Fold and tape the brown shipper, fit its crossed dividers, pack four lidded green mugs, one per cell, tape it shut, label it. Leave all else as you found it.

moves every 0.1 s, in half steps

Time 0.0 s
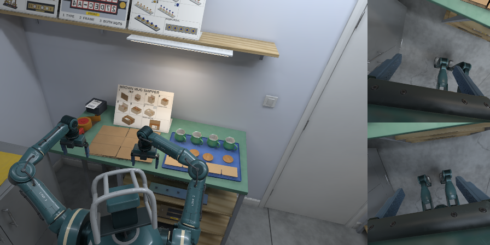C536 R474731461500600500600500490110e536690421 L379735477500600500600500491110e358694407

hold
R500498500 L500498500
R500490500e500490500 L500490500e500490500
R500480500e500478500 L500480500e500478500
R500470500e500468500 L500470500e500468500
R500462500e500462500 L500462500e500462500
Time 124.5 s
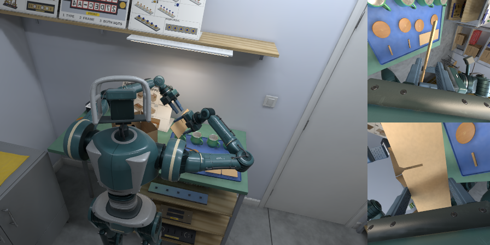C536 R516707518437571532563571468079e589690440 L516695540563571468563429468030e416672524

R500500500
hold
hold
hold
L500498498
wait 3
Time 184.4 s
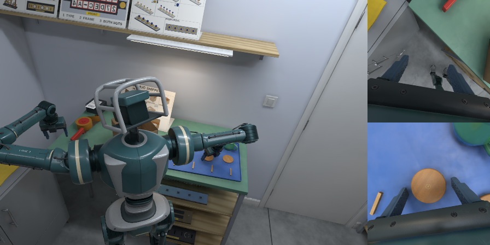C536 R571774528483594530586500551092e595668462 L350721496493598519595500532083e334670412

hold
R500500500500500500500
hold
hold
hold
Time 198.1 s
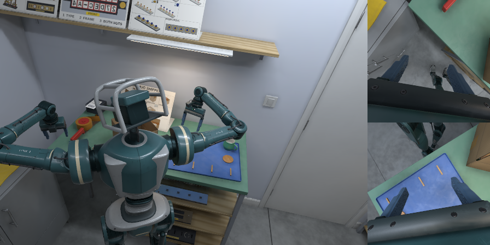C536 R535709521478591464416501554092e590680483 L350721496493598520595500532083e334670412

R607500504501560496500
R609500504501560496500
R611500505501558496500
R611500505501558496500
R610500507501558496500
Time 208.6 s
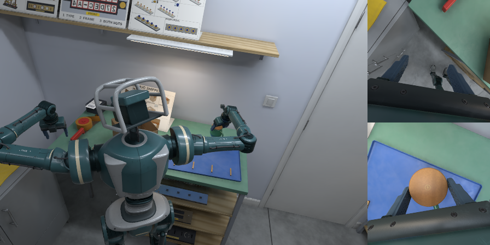C536 R580733558483591539591499542076e596681462 L350721496493598519595500532083e334670412

R400444503500514502500
R398444505500514500500
R397444507500516500500
R400444505500516500500
R400444505502516502500
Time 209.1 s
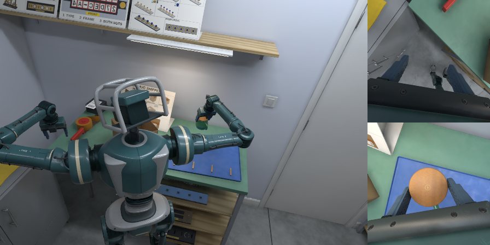C536 R553719559489591540596499529076e595680470 L350721496493598519595500532083e334670412

R400446505502514502500
R398446505500514500500
R396452505500516500500
R391462506500516500500
R390474506500516502500e444482588
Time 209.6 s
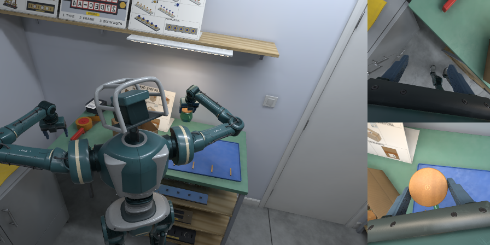C536 R525707561494591541599500515076e586679491 L350721496493598519595500532083e334670412

R388482505502514502500e439476583
R388488505502514500500
R386494503500516500500
R386494505500516500500
R386494505502514500500
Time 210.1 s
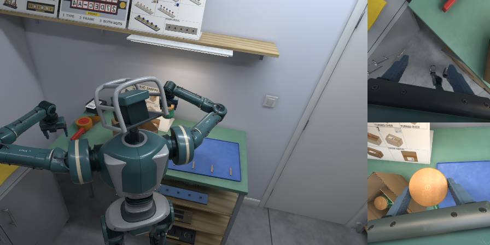C536 R495705562500591542600499501076e566674513 L350721496493598519595500532083e334670412

R386492505502514500500e400482560
R386492503500514502500e394478551
R386492503500514502500e389478542
R388494503500516500500
R388492505502516500500
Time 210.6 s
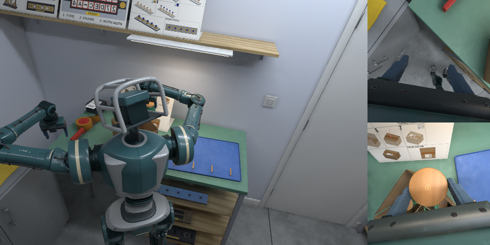C536 R465703563506591541599500487076e537669526 L350721496493598519595500532083e334670412

R386492505502514500500
R411494501502510500500
R458496499
R494496501
hold
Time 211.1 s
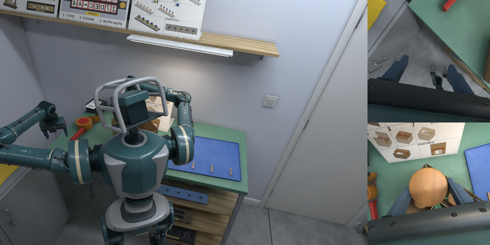C536 R450702563508591542598500481076e517668527 L350721496493598519595500532083e334670412

hold
hold
R500534498500502500500
R502572498e507534505
R502594498500502500500e507542505
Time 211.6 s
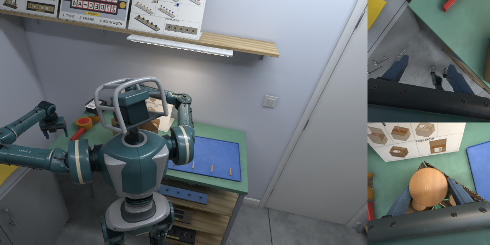C536 R450712563509591542598500480076e518671528 L350721496493598519595500532083e334670412

R500594500e508540503
R498600498
R500600498
R500594498
R500582498
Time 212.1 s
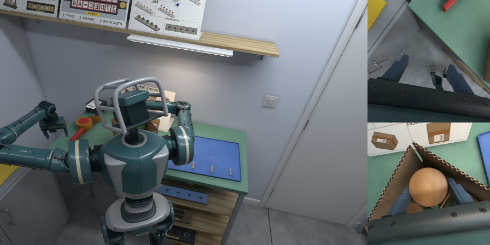C536 R450738563509591542598500479076e519684528 L350721496493598519595500532083e334671412

R498576498e496536497
R500572498e494532497
R500568500e492530497
R500562500e492528497
R500546498
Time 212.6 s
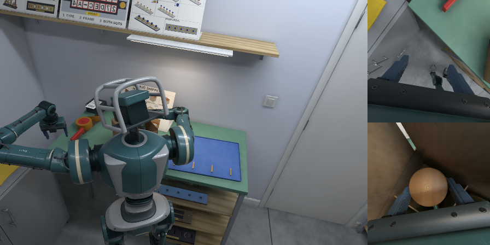C536 R450757563509591542598500479076e518693528 L350721496493598519595500532083e334670412

R500530498500500500510
R500514500500500500507
hold
hold
R500496498
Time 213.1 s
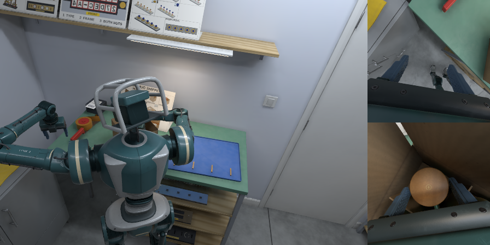C536 R450759563509591542598500479083e517695527 L349721496493598519595500532083e334670412

R500468500
R500436500500500500460
R500414500500500500460
R500406500500500500460e505452505
R500396502500500500460e501446504
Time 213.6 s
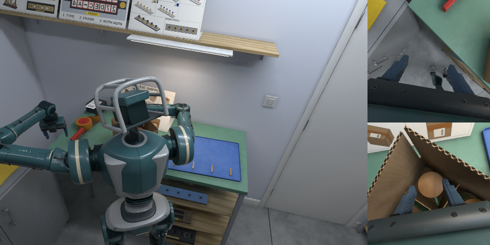C536 R450740563509590542598500479052e519687528 L350721496493598519595500532083e334670412

R498390498500500500460e502442500 L505500505500502500473
R492392486498500500460e496444499 L538496527498512500500
R487398480500500500462 L567492548494522499500
R491438484 L552494539496518501500
R497480495 L520498516
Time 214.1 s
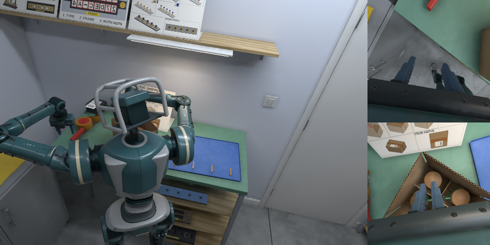C536 R448718560508591542598500480007e518675528 L359720503495598517598501521056e335666423

hold
hold
L500500500
R502500500
hold
hold
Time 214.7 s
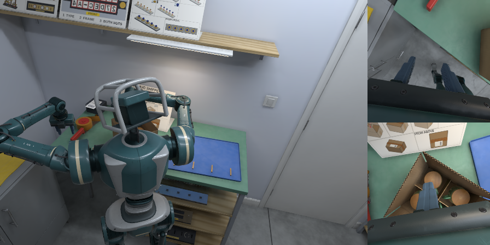C536 R448717560509591542598500479000e518674528 L359720503495598518598501521056e335666423

hold
R484466475 L538496527496512499500e511478544
R468432448 L574492555492524501500e524464587
R459416432e458430487 L592490568492530501500e537462606
R459422430e457410476 L592492566492530501500e543472603
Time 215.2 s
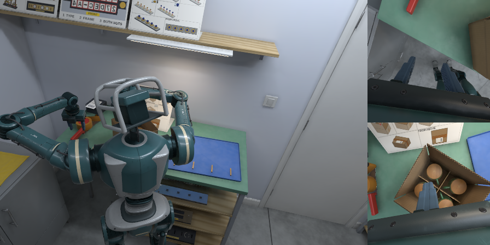C536 R442704549508590542598500479000e512667527 L374718514497599513600502504056e339661437

R458422426e459396467 L592490566492530501500e552478600
R464426423498500500500e464402459 L592490564492530501500e558484597
R487436419491496503500e491430468 L592490566494530501500e563488592
R512452415485490508500e522474492 L590490566494530501500e570492587
R536474419471478515500e562514515 L592490568494532499500e577498584
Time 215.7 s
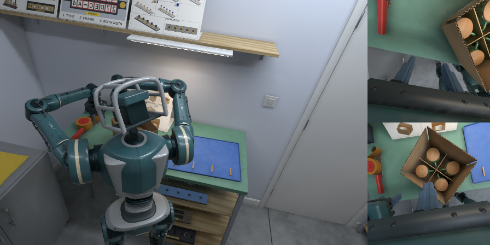C536 R438688527503593535599502485000e508647520 L398716532499600506597502476056e356656463

R551490426459466524500 L592490568492530499500e586504580
R556498431456460531500 L590490568492530501500e595508575
R558500431461458538500 L583492561494528501500e594510565
R558500433470456546500 L552494537498518502500
R558500435479456549500 L518498513
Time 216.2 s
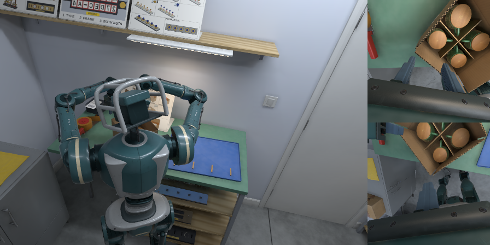C536 R453687509465594499592535517000e537660524 L417714546500600499589500455056e378658481

R560504443493458552500
R562512456507460552500
R564528482524462549500
R563542509536464541500
R556552528546464530500
